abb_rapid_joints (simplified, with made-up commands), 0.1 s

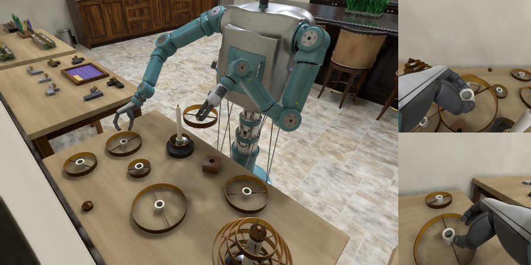R joints 57 48 -89 73 9 -31 135, 597 -343 841, 40 40 -82, 71 -70 0, 38, tips 15 20 124, 21 74 125, 4 73 125. L joints 27 10 -44 131 -8 -103 85, 435 41 1044, 28 -46 -84, -86 -51 -1, 28, tips 15 -25 124, 21 -68 125, 4 -69 125. Torso joints 385. Base. Camera 975 598 1542, -55 -57 -61, -73 69 1
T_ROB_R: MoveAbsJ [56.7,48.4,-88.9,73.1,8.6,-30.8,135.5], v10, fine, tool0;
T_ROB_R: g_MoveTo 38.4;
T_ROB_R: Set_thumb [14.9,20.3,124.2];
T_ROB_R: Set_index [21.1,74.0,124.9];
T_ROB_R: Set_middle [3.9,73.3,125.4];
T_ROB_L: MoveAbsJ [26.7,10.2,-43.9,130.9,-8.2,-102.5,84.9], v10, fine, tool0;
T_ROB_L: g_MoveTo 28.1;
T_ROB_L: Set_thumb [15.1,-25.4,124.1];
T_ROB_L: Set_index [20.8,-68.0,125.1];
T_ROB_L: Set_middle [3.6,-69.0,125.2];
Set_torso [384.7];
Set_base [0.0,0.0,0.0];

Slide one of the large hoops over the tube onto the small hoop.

T_ROB_R: MoveAbsJ [56.7,48.4,-88.9,73.0,8.6,-30.8,135.5], v10, fine, tool0;
T_ROB_R: g_MoveTo 38.6;
T_ROB_R: Set_thumb [15.1,20.1,124.2];
T_ROB_R: Set_index [21.1,73.3,124.9];
T_ROB_R: Set_middle [4.0,73.5,125.4];
T_ROB_L: MoveAbsJ [31.5,1.5,-49.5,124.7,-12.6,-106.3,86.9], v400, fine, tool0;
T_ROB_L: g_MoveTo 13.6;
T_ROB_L: Set_thumb [17.2,-41.9,120.2];
T_ROB_L: Set_index [20.2,-56.9,122.1];
T_ROB_L: Set_middle [4.0,-63.0,123.3];
Set_base [-0.2,0.0,0.0];
